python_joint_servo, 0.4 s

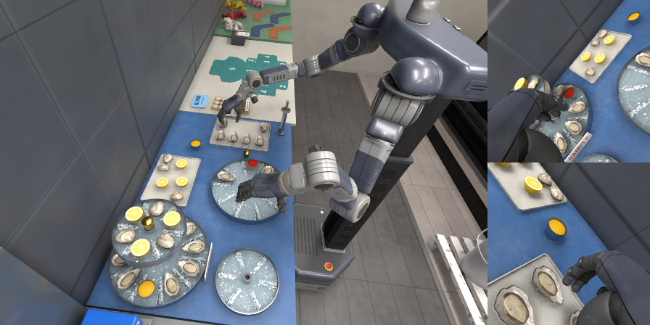R joints 54 46 -86 73 48 -44 -2, 565 -218 95, 0 0 -100, 93 38 0, 57, tips 15 11 124, 24 83 125, 6 82 125, -10 40 66, -22 39 59. L joints 66 31 -22 110 48 -110 -36, 394 389 304, 0 0 -100, -94 34 0, 96, tips 15 12 123, 21 -106 124, 4 -106 125, -13 -107 122, -28 -104 102. Torso joints 725. Base. Camera 442 818 910, 2 -68 -73, -99 -10 6
right.servo_j([0.945, 0.807, -1.508, 1.274, 0.839, -0.764, -0.030])
right.gripper.move(0.057)
right.move_thumb(0.015, 0.011, 0.124)
right.move_index(0.024, 0.083, 0.125)
right.move_middle(0.006, 0.082, 0.125)
right.move_ring(-0.010, 0.040, 0.066)
right.move_little(-0.022, 0.039, 0.059)
left.servo_j([1.150, 0.536, -0.385, 1.913, 0.836, -1.921, -0.628])
left.gripper.move(0.096)
left.move_thumb(0.015, 0.012, 0.123)
left.move_index(0.021, -0.106, 0.124)
left.move_middle(0.004, -0.106, 0.125)
left.move_ring(-0.013, -0.107, 0.122)
left.move_little(-0.028, -0.104, 0.102)
torso.move(0.725)
base.move(0.000, 0.000, 0.000)

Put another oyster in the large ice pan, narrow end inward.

right.servo_j([0.859, 0.789, -1.381, 1.108, 0.566, -0.754, 0.367])
right.gripper.move(0.056)
right.move_index(0.024, 0.082, 0.125)
